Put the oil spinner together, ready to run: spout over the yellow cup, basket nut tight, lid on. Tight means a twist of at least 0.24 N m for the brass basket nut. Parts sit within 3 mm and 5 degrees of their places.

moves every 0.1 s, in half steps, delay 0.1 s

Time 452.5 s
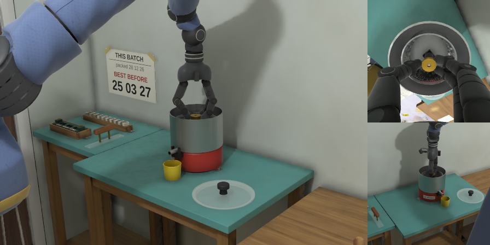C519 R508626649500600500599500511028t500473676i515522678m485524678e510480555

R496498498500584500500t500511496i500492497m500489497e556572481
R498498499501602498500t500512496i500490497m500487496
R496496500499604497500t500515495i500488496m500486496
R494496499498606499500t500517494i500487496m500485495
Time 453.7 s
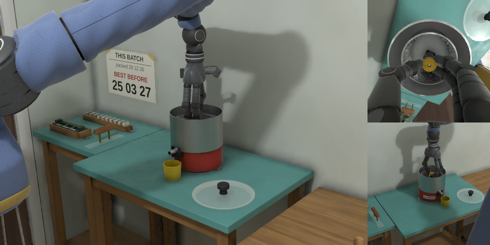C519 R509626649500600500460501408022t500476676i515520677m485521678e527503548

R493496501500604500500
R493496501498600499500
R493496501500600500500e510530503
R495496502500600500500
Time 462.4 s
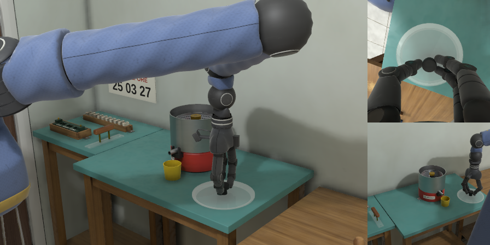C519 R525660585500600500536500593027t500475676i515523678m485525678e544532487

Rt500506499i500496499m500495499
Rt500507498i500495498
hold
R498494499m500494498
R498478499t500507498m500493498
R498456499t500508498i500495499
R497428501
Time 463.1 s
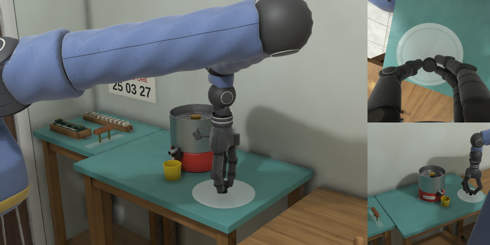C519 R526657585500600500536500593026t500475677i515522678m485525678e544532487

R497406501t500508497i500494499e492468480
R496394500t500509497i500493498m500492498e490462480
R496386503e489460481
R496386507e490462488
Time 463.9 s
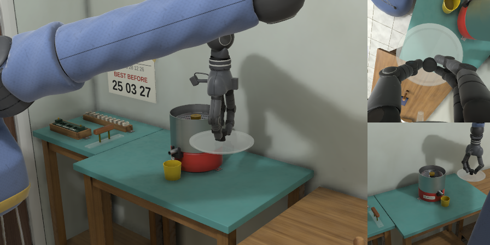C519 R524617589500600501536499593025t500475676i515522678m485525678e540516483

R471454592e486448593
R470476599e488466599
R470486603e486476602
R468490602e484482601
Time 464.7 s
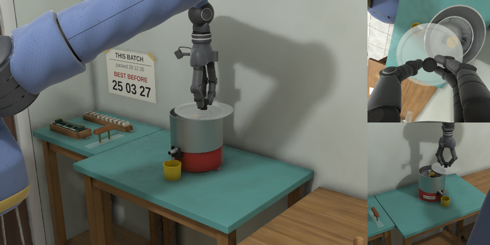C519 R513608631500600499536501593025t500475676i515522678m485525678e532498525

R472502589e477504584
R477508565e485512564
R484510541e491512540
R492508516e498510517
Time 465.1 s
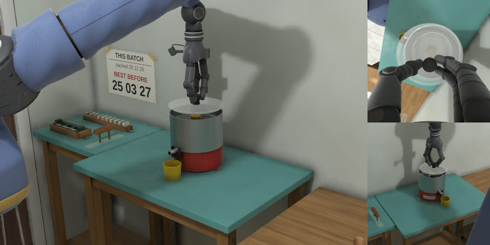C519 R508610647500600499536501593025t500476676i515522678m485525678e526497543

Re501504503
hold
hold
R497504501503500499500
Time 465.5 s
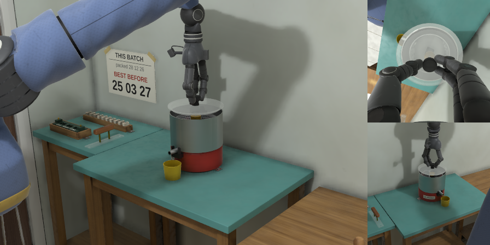C519 R508610649500600500536500593025t500475676i515522678m485525678e526498545

R497512501
R496514498
R496510498
R496508498
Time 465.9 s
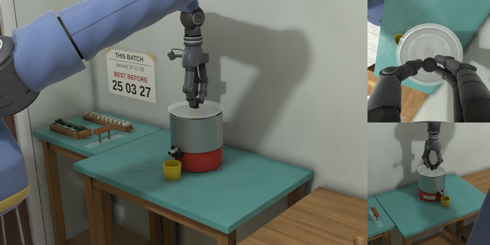C519 R508613649500600501536499593025t500475676i515522678m485525678e527499545

R496508498
hold
R497500501
hold
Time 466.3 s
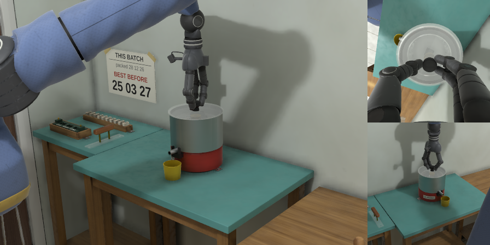C519 R508615649500600501536499593025t500475676i515522678m485525678e527501545

hold
Rt500507498i500495499m500493498
Rt500502499i500498499m500498499
Rt500499500i500501500m500501500
R496498498t500498500i500502500m500502500
Rt500497500i500503500m500503500
Rt500496500i500504500m500504500
Ri500504500m500504500
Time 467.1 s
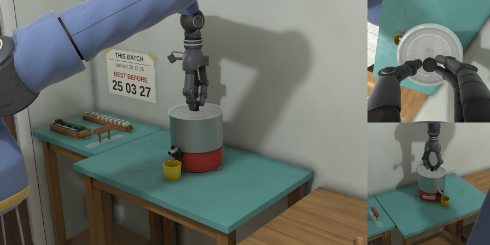C519 R508615649500600501536499593031t500472677i515525678m485527678e527501545

Ri500504500m500502500
R498494499t500497500i500505500m500502500
R496482498t500491500i500510500m500508500
R496464498t500491500
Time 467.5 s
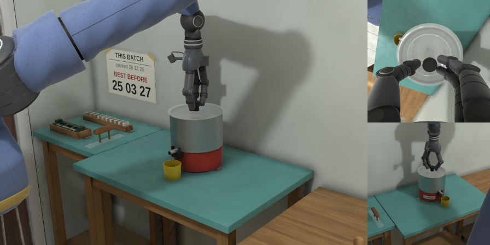C519 R508615649500600501536499593040t500469677i515530678m485531678e527501545

R493442496e491474491
R488426492e488466488
R481424484e484456483
R474434476497500501500e474442481
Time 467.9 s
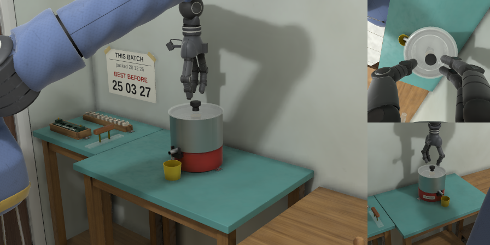C519 R506603648500600501536499593055t500461677i515538678m485538678e525495542

R476450477e477452484
R483464485e488474488
R491482491
hold
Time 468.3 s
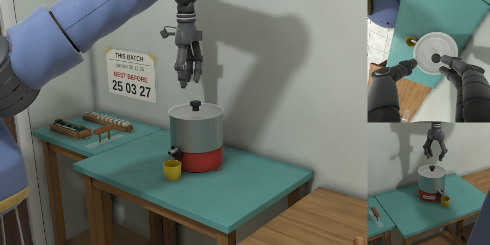C519 R503594644500600500536500593055t500461677i515538678m485538678e521486538

hold
hold
hold
hold
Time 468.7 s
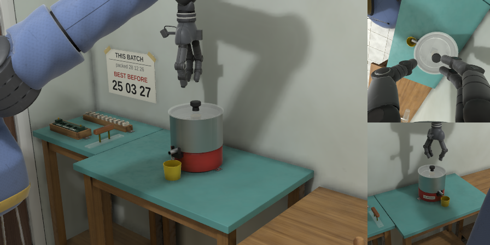C519 R503594643500600500536500593055t500461677i515538678m485538678e521485538

hold
hold
hold
hold
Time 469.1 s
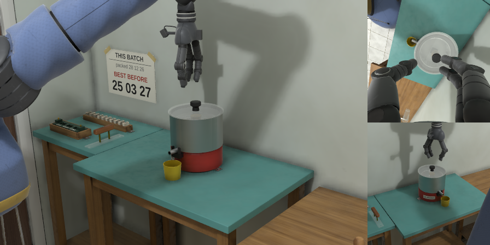C519 R503594643500600500536500593055t500461677i515538678m485538678e521485538

hold
hold
hold
hold
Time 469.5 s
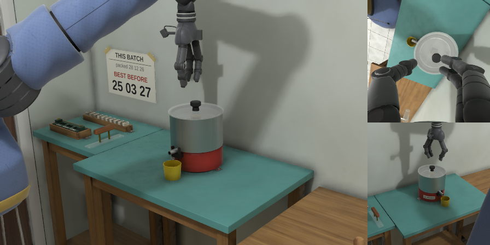C519 R503594643500600500536500593055t500461677i515538678m485538678e521485538

done
